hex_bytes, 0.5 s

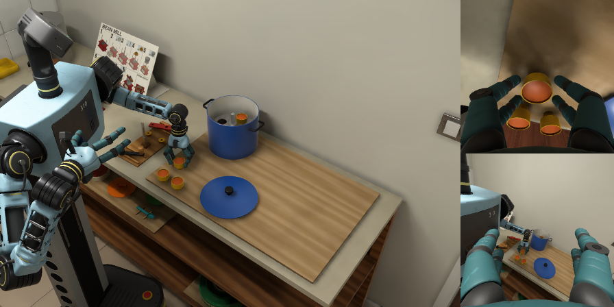R -334 771 927, 28 10 96, 93 -27 -24, 112, tips 19 -66 131, 19 66 131, -19 66 131, -19 -66 131. L -214 1312 1431, -4 99 -14, 96 0 -27, 50, tips 19 33 131, 19 -33 131, -19 -33 131, -19 33 131. Base. Camera 1363, 0 66 75, 100 0 0

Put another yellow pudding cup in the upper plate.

800800800800800800000800800800800800800800800800800800800800800800800800800A7F8007AE80080085A8008008568008007A6800800800800
